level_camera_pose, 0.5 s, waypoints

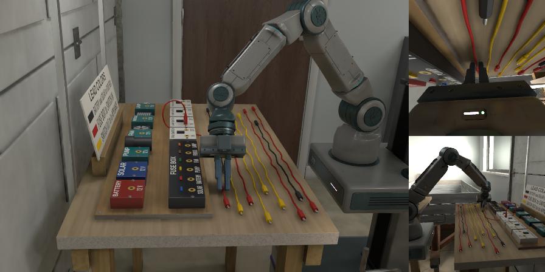R 61 466 878, 4 78 -62, 100 1 8, 8. Base. Camera 1266, 1 36 93, 100 -3 0
R515617469504578438600501508008 B500500500

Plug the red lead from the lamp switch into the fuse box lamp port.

R515617470504578438600501508022
